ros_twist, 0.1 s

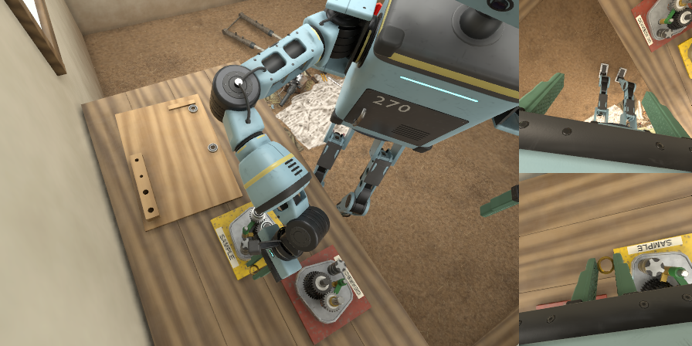R 598 -242 917, 38 -33 -87, -66 -75 0, 23. L 395 177 1182, 0 0 -100, 0 -100 0, 110. Base. Camera 724 -252 1624, -47 -9 -88, -34 93 9

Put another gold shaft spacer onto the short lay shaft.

right_twist: {linear: {x: -0.036, y: 0.231, z: 0.030}, angular: {x: 0.00, y: 0.00, z: 0.00}}
right_gripper: {position: 0.000}
left_twist: {linear: {x: 0.000, y: 0.000, z: 0.000}, angular: {x: 0.00, y: 0.00, z: 0.00}}
left_gripper: {position: 0.110}
cmd_vel: {linear: {x: 0.000, y: 0.000}, angular: {z: 0.00}}
